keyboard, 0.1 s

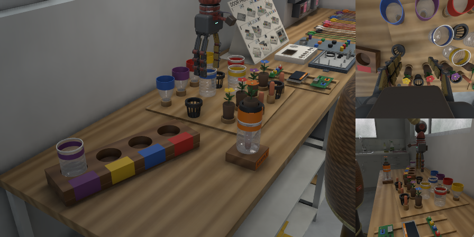R 90 452 1210, -1 100 0, 60 1 80, 82. Base. Camera 614, -1 47 88, 100 3 0

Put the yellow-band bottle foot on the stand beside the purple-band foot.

> d16 w18 q1
